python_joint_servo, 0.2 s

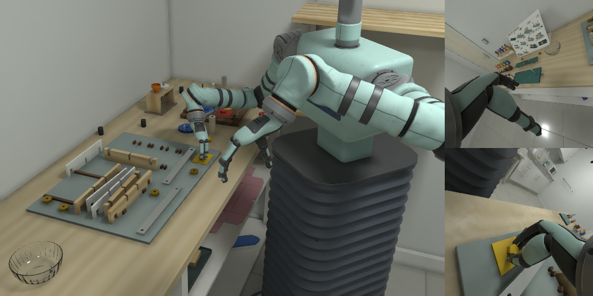R joints -6 37 9 114 109 -109 -29, 309 -314 29, 0 0 -100, 25 97 0, 18, tips 13 22 104, 18 53 105, 4 53 105. L joints 70 88 -42 113 108 -94 74, 484 316 362, 0 0 -100, -100 0 0, 81, tips 13 10 103, 18 -89 104, 3 -90 105. Torso joints 295. Base. Camera 860 995 828, -38 -79 -48, -91 42 2
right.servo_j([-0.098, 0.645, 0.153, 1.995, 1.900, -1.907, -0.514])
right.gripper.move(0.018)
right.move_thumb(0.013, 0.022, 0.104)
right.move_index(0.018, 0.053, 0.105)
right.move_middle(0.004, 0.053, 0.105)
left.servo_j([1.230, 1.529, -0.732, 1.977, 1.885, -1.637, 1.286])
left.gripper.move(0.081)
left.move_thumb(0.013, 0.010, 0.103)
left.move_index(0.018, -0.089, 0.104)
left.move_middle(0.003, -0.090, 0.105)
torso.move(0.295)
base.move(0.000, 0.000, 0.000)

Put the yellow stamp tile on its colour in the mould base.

right.gripper.move(0.002)
right.move_thumb(0.013, 0.034, 0.101)
right.move_index(0.018, 0.047, 0.103)
right.move_middle(0.004, 0.047, 0.103)
